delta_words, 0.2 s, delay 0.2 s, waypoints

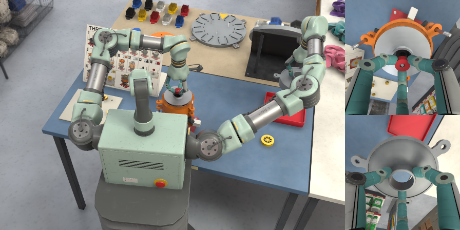R 515 1066 1201, 0 100 0, 91 0 -42, 43, tips 0 -30 145, 25 14 145, -26 14 145. L 20 1171 1227, 0 100 0, 59 0 -81, 21, tips 0 18 145, 16 -9 145, -15 -10 144. Base. Camera 2211, 0 74 68, 100 0 0

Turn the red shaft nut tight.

R right 0 tipaway 0 close 14t499537480i464477473m543470463 L up 2 cw 15 close 15t500476485i470518477m529518477 B500500500
